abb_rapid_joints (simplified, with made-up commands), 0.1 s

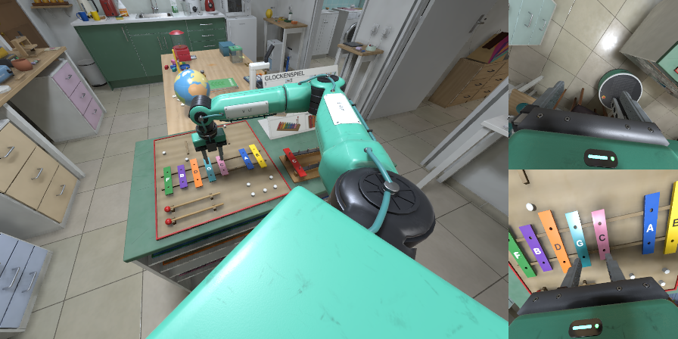R joints 87 57 -93 107 -94 85 76, 562 -304 89, 0 -1 -100, -44 -90 1, 46. L joints -6 115 19 114 117 -90 29, 442 446 318, 0 0 -100, 0 -100 0, 110. Torso joints 568. Base. Head -46 48. Camera 108 -57 577, 46 -48 -75, -72 -69 0
T_ROB_R: MoveAbsJ [86.8,56.6,-93.2,106.5,-94.0,85.1,76.4], v10, fine, tool0;
T_ROB_R: g_MoveTo 46.2;
T_ROB_L: MoveAbsJ [-6.0,114.7,18.5,113.8,117.0,-90.2,29.3], v10, fine, tool0;
T_ROB_L: g_MoveTo 110.0;
Set_torso [567.8];
Set_base [0.0,0.0,0.0];
Set_head [-46.3,48.1];

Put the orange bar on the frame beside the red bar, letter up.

T_ROB_R: MoveAbsJ [86.1,49.4,-92.8,100.5,-94.2,85.1,77.0], v300, fine, tool0;
T_ROB_L: MoveAbsJ [-6.0,114.6,18.5,113.8,117.1,-90.2,29.3], v10, fine, tool0;
